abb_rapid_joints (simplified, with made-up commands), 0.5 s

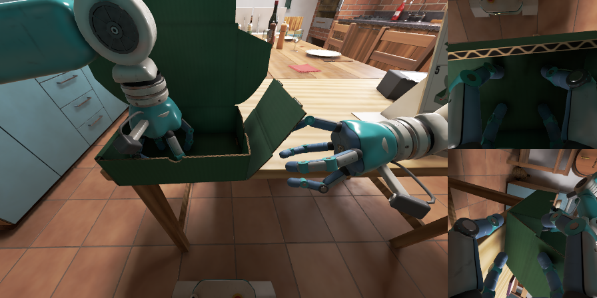R joints 11 48 -35 116 103 -45 -33, 331 -111 829, 6 93 -35, 57 26 78, 66, tips 0 -40 123, 40 0 123, 0 39 123, -39 0 123. L joints 52 33 -61 107 59 -96 29, 385 116 785, 1 -1 -100, -68 73 -1, 66, tips 0 40 123, 39 0 123, 0 -40 123, -40 0 123. Torso joints 415. Base. Head 0 43. Camera 159 0 1013, 73 0 -68, 0 -100 0
T_ROB_R: MoveAbsJ [11.4,48.3,-35.1,116.0,103.0,-45.4,-32.6], v10, fine, tool0;
T_ROB_R: g_MoveTo 65.6;
T_ROB_R: Set_thumb [0.0,-39.9,123.4];
T_ROB_R: Set_index [40.0,0.0,122.9];
T_ROB_R: Set_middle [0.0,39.1,122.7];
T_ROB_R: Set_ring [-39.2,0.0,123.4];
T_ROB_L: MoveAbsJ [52.0,32.9,-60.8,107.5,59.4,-96.4,29.0], v10, fine, tool0;
T_ROB_L: g_MoveTo 66.4;
T_ROB_L: Set_thumb [0.0,39.7,123.2];
T_ROB_L: Set_index [38.7,0.0,123.0];
T_ROB_L: Set_middle [0.0,-40.0,123.3];
T_ROB_L: Set_ring [-40.3,0.0,123.2];
Set_torso [415.4];
Set_base [0.0,0.0,0.0];
Set_head [0.1,43.0];

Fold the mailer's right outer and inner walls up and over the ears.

T_ROB_R: MoveAbsJ [29.7,45.3,-41.3,112.1,96.6,-51.9,-13.2], v150, fine, tool0;
T_ROB_R: g_MoveTo 69.8;
T_ROB_R: Set_thumb [0.0,-40.0,123.4];
T_ROB_R: Set_index [39.7,0.0,122.8];
T_ROB_R: Set_middle [0.0,43.5,123.6];
T_ROB_R: Set_ring [-40.2,0.0,123.0];
T_ROB_L: MoveAbsJ [51.4,32.8,-61.4,106.9,59.2,-95.7,28.3], v10, fine, tool0;
T_ROB_L: g_MoveTo 65.9;
T_ROB_L: Set_thumb [0.0,39.9,123.2];
T_ROB_L: Set_index [44.6,0.0,124.0];
T_ROB_L: Set_middle [0.0,-39.2,123.6];
T_ROB_L: Set_ring [-37.4,0.0,123.2];
Set_base [0.2,0.0,0.0];
Set_head [0.0,42.9];
